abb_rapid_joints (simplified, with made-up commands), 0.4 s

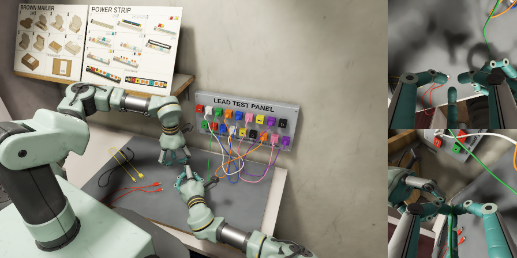R joints 58 23 -96 113 -26 -52 -69, 508 118 119, 67 75 0, 0 0 -100, 6, tips 0 -11 132, 10 6 133, -9 6 132. L joints 105 34 -108 100 -110 94 -37, 515 174 134, 3 2 -100, 31 -95 -2, 23, tips 0 20 133, 16 -9 132, -17 -10 133. Torso joints 325. Base. Camera -53 -350 799, 66 50 -56, 57 -82 -6
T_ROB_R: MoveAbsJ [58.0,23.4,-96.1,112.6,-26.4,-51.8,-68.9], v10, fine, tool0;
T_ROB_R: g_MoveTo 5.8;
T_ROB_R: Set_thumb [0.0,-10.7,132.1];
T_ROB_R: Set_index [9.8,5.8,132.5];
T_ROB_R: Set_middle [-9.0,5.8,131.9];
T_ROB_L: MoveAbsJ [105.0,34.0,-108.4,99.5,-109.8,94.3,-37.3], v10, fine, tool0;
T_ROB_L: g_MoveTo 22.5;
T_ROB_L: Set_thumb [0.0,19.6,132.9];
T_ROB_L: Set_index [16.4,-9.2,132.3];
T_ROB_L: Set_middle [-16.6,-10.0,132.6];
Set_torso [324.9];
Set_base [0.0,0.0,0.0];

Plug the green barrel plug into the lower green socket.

T_ROB_R: MoveAbsJ [54.2,14.8,-90.0,111.9,-13.4,-73.2,-74.7], v100, fine, tool0;
T_ROB_R: g_MoveTo 0.0;
T_ROB_R: Set_thumb [0.0,-0.4,124.8];
T_ROB_R: Set_index [-5.3,-2.8,120.4];
T_ROB_R: Set_middle [4.1,-2.0,121.1];
T_ROB_L: MoveAbsJ [110.1,52.7,-112.4,109.7,-110.1,96.3,-47.3], v300, fine, tool0;
T_ROB_L: Set_thumb [0.0,19.7,132.9];
T_ROB_L: Set_index [16.3,-9.0,132.3];
T_ROB_L: Set_middle [-16.3,-10.0,132.6];
